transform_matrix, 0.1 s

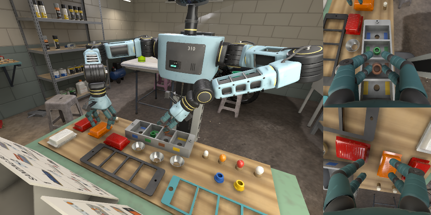R 481 -223 86, 0 0 -100, 23 -97 0, 53, tips 19 -35 131, 19 34 131, -19 34 131, -19 -34 131. L 382 25 103, 3 -62 -79, -100 -5 0, 17, tips 19 16 131, 19 -16 131, -19 -18 131, -19 18 131. Base. Camera 878 236 464, -81 -37 -47, -43 90 4
right matrix: 0.974 0.228 0.001 0.481 0.228 -0.974 -0.001 -0.223 0.000 0.001 -1.000 0.086; gripper: 0.053; thumb: 0.019 -0.035 0.131; index: 0.019 0.034 0.131; middle: -0.019 0.034 0.131; ring: -0.019 -0.034 0.131
left matrix: 0.037 -0.999 0.035 0.382 -0.787 -0.050 -0.615 0.025 0.616 -0.005 -0.788 0.103; gripper: 0.017; thumb: 0.019 0.016 0.131; index: 0.019 -0.016 0.131; middle: -0.019 -0.018 0.131; ring: -0.019 0.018 0.131
base: 0.000 0.000 0.000

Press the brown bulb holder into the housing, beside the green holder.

right matrix: 0.974 0.228 0.001 0.481 0.228 -0.974 -0.002 -0.223 0.000 0.002 -1.000 0.086; thumb: 0.019 -0.034 0.131
left matrix: 0.037 -0.999 0.035 0.383 -0.787 -0.050 -0.615 0.026 0.616 -0.005 -0.788 0.098; index: 0.019 -0.017 0.131; middle: -0.019 -0.010 0.129; ring: -0.019 0.009 0.129
